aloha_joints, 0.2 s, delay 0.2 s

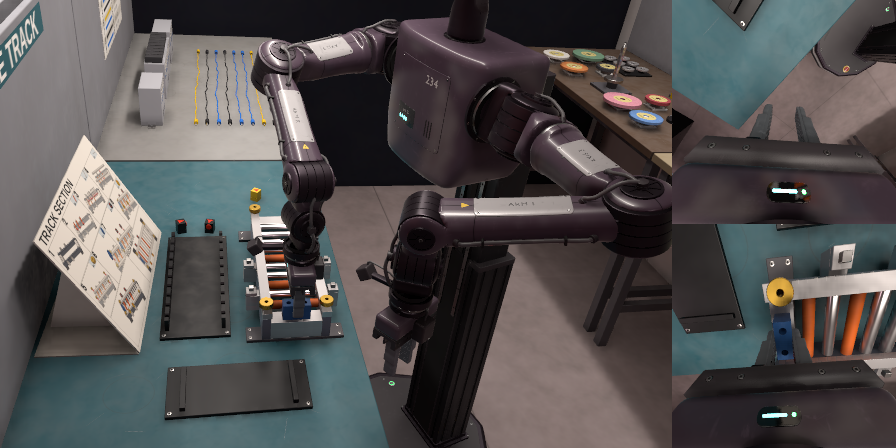R joints 91 -7 -114 79 -66 5 15, 421 90 75, 0 0 -100, -30 -95 0, 21. L joints 105 82 -118 123 -78 -6 -120, 355 349 138, 1 0 -100, -94 -34 -1, 33. Torso joints 858. Base. Camera 862 966 898, -43 -73 -53, -89 46 8
[1.831, 1.427, -2.057, 2.144, -1.353, -0.100, -2.092, 0.30, 1.582, -0.119, -1.997, 1.380, -1.148, 0.086, 0.255, 0.19, 0.858, 0.000, 0.000, 0.000]

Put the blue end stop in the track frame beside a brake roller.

[1.831, 1.427, -2.057, 2.143, -1.353, -0.099, -2.093, 0.30, 1.580, -0.120, -1.999, 1.379, -1.147, 0.085, 0.256, 0.29, 0.857, 0.000, 0.000, 0.000]
